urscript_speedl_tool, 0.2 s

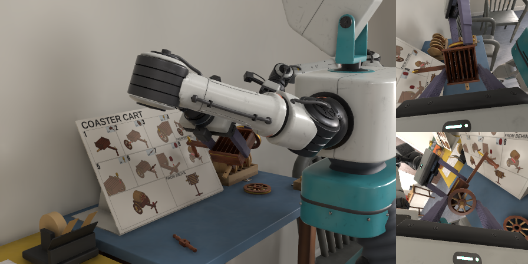R 134 295 1319, -46 57 -68, -6 75 66, 83. L 80 316 1253, 42 65 63, 83 0 -55, 88. Camera 492, 0 21 98, 100 1 0

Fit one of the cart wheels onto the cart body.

speedl(in_tool([-0.001, 0.002, 0.002, 0.00, 0.00, 0.00]), a=5) # right
rq_move(49) # right
speedl(in_tool([0.000, 0.000, 0.000, 0.00, 0.00, 0.00]), a=5) # left
rq_move(107) # left
